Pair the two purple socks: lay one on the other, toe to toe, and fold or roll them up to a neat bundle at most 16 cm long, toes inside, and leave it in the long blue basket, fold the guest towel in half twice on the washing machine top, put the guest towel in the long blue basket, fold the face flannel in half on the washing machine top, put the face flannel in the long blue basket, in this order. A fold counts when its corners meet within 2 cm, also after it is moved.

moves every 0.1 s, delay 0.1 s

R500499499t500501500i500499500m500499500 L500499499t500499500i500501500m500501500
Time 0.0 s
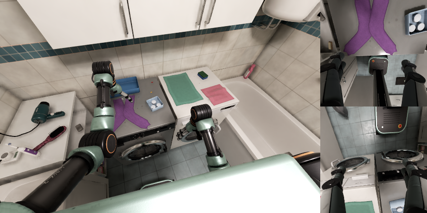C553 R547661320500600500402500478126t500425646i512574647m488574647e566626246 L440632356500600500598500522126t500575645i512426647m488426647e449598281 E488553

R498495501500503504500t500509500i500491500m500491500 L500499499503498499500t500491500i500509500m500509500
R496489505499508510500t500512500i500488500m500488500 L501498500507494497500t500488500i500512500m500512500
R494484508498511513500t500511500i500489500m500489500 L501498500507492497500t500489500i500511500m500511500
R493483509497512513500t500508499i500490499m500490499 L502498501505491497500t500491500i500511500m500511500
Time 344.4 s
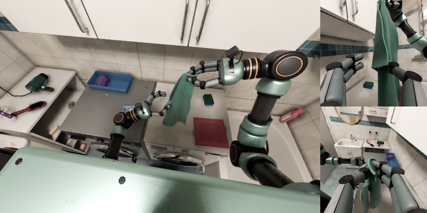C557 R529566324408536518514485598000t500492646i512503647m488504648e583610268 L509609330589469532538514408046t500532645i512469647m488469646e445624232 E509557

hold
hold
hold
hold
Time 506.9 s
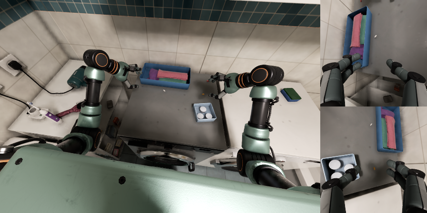C557 R570611352463579549512452587059t500461645i512538646m488538646e588612260 L471611366549579537487548413059t500538645i512462646m488463646e427612283 E509557

hold
hold
hold
hold
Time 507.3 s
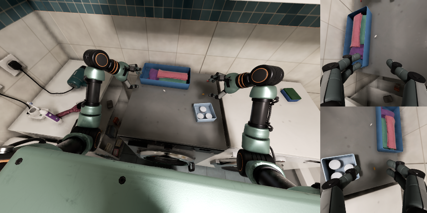C557 R570611352463579549512452587059t500461645i512538646m488538646e588612260 L471611366549579537487548413059t500538645i512462646m488463646e427612283 E509557

done
